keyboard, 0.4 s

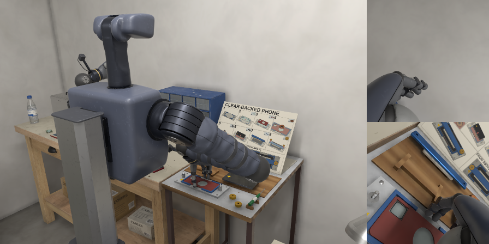R 52 672 1180, 7 100 -7, 60 2 80, 78, tips 15 0 124, 24 93 125, 6 93 126, -10 40 61, -22 40 55. L -292 175 1466, 97 -17 15, 17 14 -98, 96, tips 15 12 123, 21 -106 124, 4 -106 125, -13 -107 122, -28 -104 102. Base. Camera 701, -1 32 95, 100 4 0

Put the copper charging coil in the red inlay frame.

R> r24 s1 ring 0 0 2 little 1 -1 4
